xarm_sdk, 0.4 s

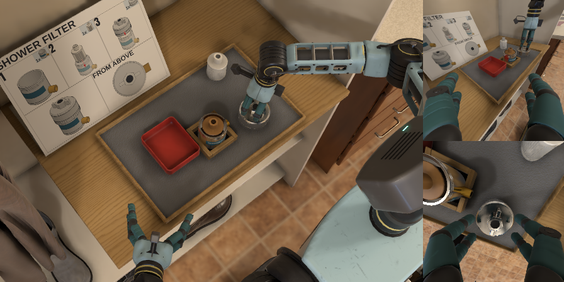R 496 -176 93, 5 3 -100, 43 -90 0, 65, tips 18 -38 131, 19 43 131, -19 40 131, -19 -39 131. L 378 236 176, 65 -66 -38, -73 -68 -7, 112, tips 19 66 131, 19 -66 131, -19 -66 131, -19 66 131. Base. Camera 57 440 1400, 29 -31 -90, -63 -77 6
right.set_servo_cartesian([496.0, -175.9, 93.3, -179.9, -3.1, 25.3])
right.set_gripper_position(491)
right.move_thumb(18.5, -38.2, 131.3)
right.move_index(18.6, 42.5, 131.3)
right.move_middle(-18.6, 39.6, 131.5)
right.move_ring(-18.6, -39.3, 131.4)
left.set_servo_cartesian([378.5, 236.1, 175.6, -169.1, -67.0, -57.5])
left.set_gripper_position(850)
left.move_thumb(18.6, 66.1, 131.0)
left.move_index(18.6, -66.2, 131.0)
left.move_middle(-18.6, -66.2, 131.0)
left.move_ring(-18.6, 66.2, 131.0)
base.move(0.0, 0.0, 0.0)

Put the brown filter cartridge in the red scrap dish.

right.set_servo_cartesian([506.4, -110.0, 140.4, -179.7, -26.8, 41.7])
right.set_gripper_position(191)
right.move_thumb(18.5, -23.9, 129.8)
right.move_index(18.6, 25.1, 128.8)
right.move_middle(-18.6, 21.2, 129.0)
right.move_ring(-18.6, -20.8, 128.9)
left.set_servo_cartesian([378.2, 235.9, 175.8, -169.0, -66.9, -57.5])
base.move(0.2, -0.2, 0.0)
